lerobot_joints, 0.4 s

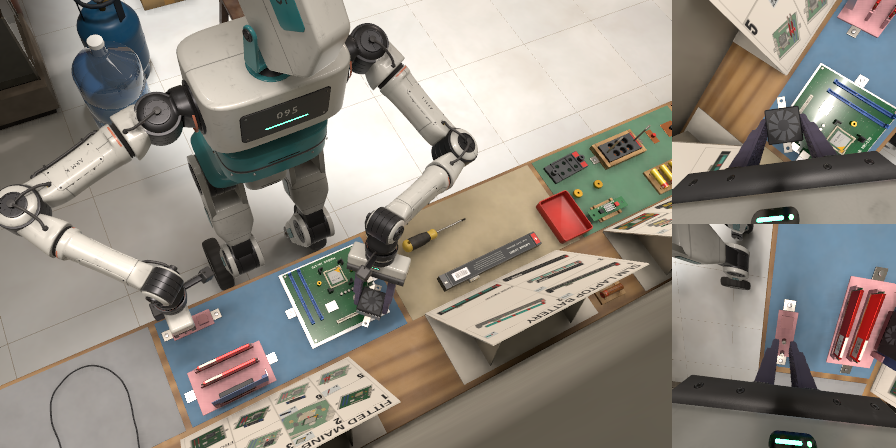R joints 71 78 -81 119 -98 83 -48, 365 -360 51, 0 0 -100, 100 -1 0, 19. L joints 69 23 -69 99 -123 90 19, 525 46 95, 31 -13 -94, -73 -67 -15, 58. Torso joints 350. Base. Camera 770 -302 1335, -34 27 -90, 46 89 9
{"right_j1.pos": 71.0, "right_j2.pos": 78.3, "right_j3.pos": -81.4, "right_j4.pos": 119.3, "right_j5.pos": -98.3, "right_j6.pos": 83.2, "right_j7.pos": -48.2, "right_grip.pos": 15, "left_j1.pos": 68.6, "left_j2.pos": 23.3, "left_j3.pos": -69.3, "left_j4.pos": 98.7, "left_j5.pos": -122.5, "left_j6.pos": 90.2, "left_j7.pos": 19.0, "left_grip.pos": 45, "t1.pos": 349.7, "forward.pos": 0.0, "left.pos": 0.0, "turn_left.pos": 0.0}

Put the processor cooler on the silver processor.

{"right_j1.pos": 71.0, "right_j2.pos": 78.3, "right_j3.pos": -81.4, "right_j4.pos": 119.4, "right_j5.pos": -98.4, "right_j6.pos": 83.2, "right_j7.pos": -48.2, "right_grip.pos": 15, "left_j1.pos": 68.5, "left_j2.pos": 25.2, "left_j3.pos": -69.7, "left_j4.pos": 104.6, "left_j5.pos": -115.2, "left_j6.pos": 90.8, "left_j7.pos": 6.8, "left_grip.pos": 41, "t1.pos": 349.7, "forward.pos": 0.1, "left.pos": 0.0, "turn_left.pos": 0.0}
